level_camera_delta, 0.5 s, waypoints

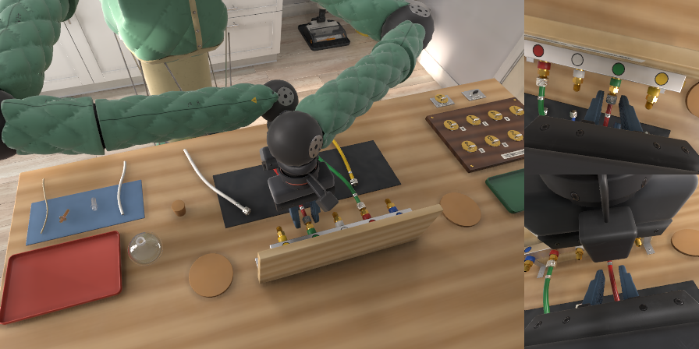R 81 597 369, 22 60 -77, -96 0 -28, 26. L 94 598 323, 19 97 -16, -95 14 -27, 28. Camera 675, 1 81 59, 100 -1 0

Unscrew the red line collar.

R500500500500501500474 L501500500500500500481
